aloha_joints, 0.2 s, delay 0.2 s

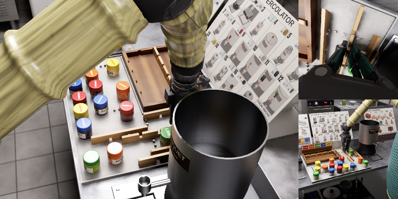R joints 127 14 21 101 -44 -38 61, 756 -152 56, 0 0 -100, -36 -93 0, 17. Torso joints 599. Camera 232 -666 842, 45 56 -69, 80 -60 2
[2.223, 0.245, 0.374, 1.761, -0.761, -0.669, 1.059, 0.15, 0.599]

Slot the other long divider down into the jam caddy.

[2.203, 0.237, 0.366, 1.756, -0.766, -0.647, 1.062, 0.15, 0.599]
